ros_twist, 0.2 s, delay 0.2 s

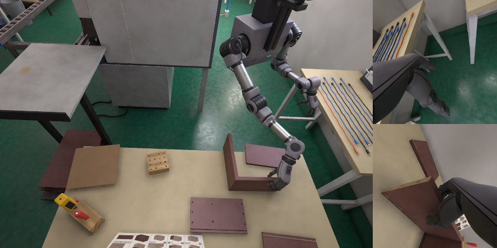R 676 -289 898, -20 -46 -87, 91 -41 0, 42, tips 15 18 124, 23 75 125, 5 75 125, -13 76 122, -34 76 109. L 337 354 827, -21 -3 -98, -97 -13 21, 96, tips 15 12 123, 26 -104 125, 5 -106 125, -16 -106 122, -40 -102 103. Base. Camera 796 -880 1855, -54 29 -79, 43 90 3

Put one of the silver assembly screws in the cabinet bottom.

right_twist: {linear: {x: 0.014, y: 0.035, z: 0.107}, angular: {x: -0.05, y: 0.02, z: -0.04}}
right_gripper: {position: 0.042}
right_thumb: {thumb_x: 0.000, thumb_y: 0.000, thumb_z: 0.000}
right_index: {index_x: 0.000, index_y: 0.000, index_z: 0.000}
right_middle: {middle_x: 0.000, middle_y: 0.000, middle_z: 0.000}
right_ring: {ring_x: 0.000, ring_y: 0.000, ring_z: 0.000}
right_little: {little_x: 0.000, little_y: 0.000, little_z: 0.000}
left_twist: {linear: {x: 0.000, y: 0.000, z: 0.000}, angular: {x: 0.00, y: 0.00, z: 0.00}}
left_gripper: {position: 0.096}
left_thumb: {thumb_x: 0.000, thumb_y: 0.000, thumb_z: 0.000}
left_index: {index_x: 0.000, index_y: 0.000, index_z: 0.000}
left_middle: {middle_x: 0.000, middle_y: 0.000, middle_z: 0.000}
left_ring: {ring_x: 0.000, ring_y: 0.000, ring_z: 0.000}
left_little: {little_x: 0.000, little_y: 0.000, little_z: 0.000}
cmd_vel: {linear: {x: 0.000, y: 0.000}, angular: {z: 0.00}}
